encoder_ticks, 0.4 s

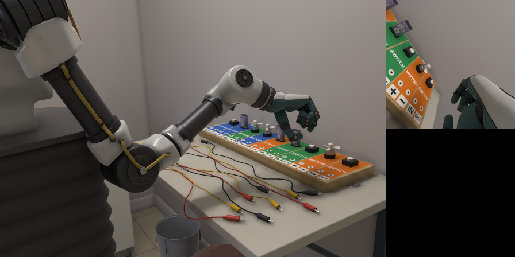R joints 19 6 96 -29 -64 3, 558 -371 996, 18 -53 -83, 95 -13 29, 12, tips 17 28 106, 17 66 108, 6 43 75, -10 40 66, -21 39 60. Torso joints 412. Base. Camera -172 -803 1261, 62 74 -28, 75 -65 -5
2268,2111,3144,1720,1315,2079,12,17,28,106,17,66,108,6,43,75,-10,40,66,-21,39,60,412,0,0,2048

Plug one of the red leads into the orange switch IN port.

2298,2068,3092,1633,1208,1997,12,17,28,106,18,66,107,6,43,75,-10,40,67,-21,40,60,412,0,0,2048
